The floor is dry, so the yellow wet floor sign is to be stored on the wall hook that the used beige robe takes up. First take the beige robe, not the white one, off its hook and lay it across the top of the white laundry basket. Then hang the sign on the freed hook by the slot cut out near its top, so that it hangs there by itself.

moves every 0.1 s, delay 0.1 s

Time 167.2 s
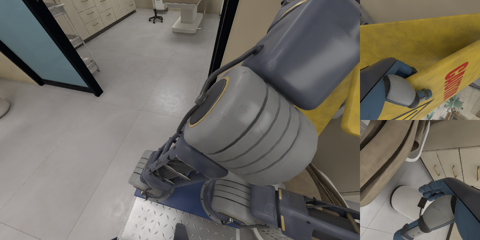C554 R675641156522586454560525576080t512493604i518585605m503586605r489586602e611566221 L611505342596472508478412457005t511470603i518453606m504452605r490452601e515529267 E514554

L499497499499500498500
hold
hold
L499498500499500498500
Lt504473487m499507498
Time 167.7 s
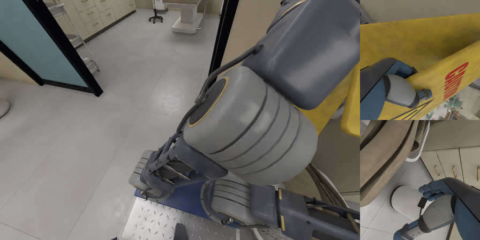C554 R675641156522586454560525576080t512493604i518585605m503586605r489586602e611566221 L611505342596472508478412458005t511470603i518453606m504452605r490452601e515529267 E514554

E492492
E471469
E440436
E410404
E391383
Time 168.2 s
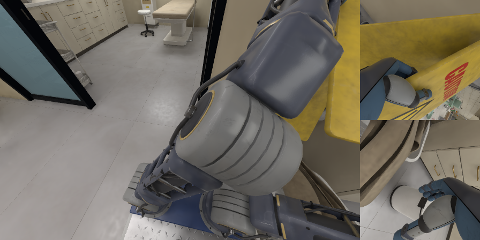C541 R686646191531586459543525587080t512493604i518585605m503586605r489586602e610570241 L586510360592471527486412454005t511470603i518453606m503451605r490452601e507534267 E503542

Lt505473487m501508497r501509495 E387379
E401394
E429425
hold
hold
